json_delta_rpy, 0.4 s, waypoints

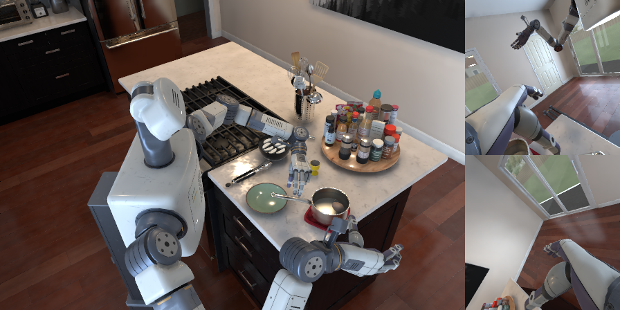R 570 -151 499, 44 86 -26, 81 -50 -29, 96, tips 15 -12 123, 21 106 124, 4 106 125, -13 107 122, -28 104 102. L 426 316 176, -18 -53 -83, -20 84 -50, 96, tips 15 11 123, 24 -105 124, 6 -106 125, -10 -40 66, -22 -39 60. Base. Camera 323 -692 1192, -9 76 -64, 100 7 -6

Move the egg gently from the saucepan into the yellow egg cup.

{"right": {"position": {"x": 0.0, "y": 0.0, "z": -0.1}, "rotation": {"roll": 0.1, "pitch": 0.0, "yaw": 0.0}}, "left": {"position": {"x": 39.2, "y": 12.8, "z": 0.0}, "rotation": {"roll": 6.7, "pitch": -10.0, "yaw": -10.5}, "grip": 0.70, "thumb": {"thumb_x": -0.2, "thumb_y": -17.0, "thumb_z": 1.0}, "index": {"index_x": 0.0, "index_y": 17.4, "index_z": 1.0}, "middle": {"middle_x": 0.0, "middle_y": 20.3, "middle_z": 0.0}, "ring": {"ring_x": 0.3, "ring_y": 0.5, "ring_z": 0.6}, "little": {"little_x": 0.4, "little_y": -0.2, "little_z": -0.8}}, "base": {"forward": -0.1, "left": 0.2, "turn_left": 0.0}}
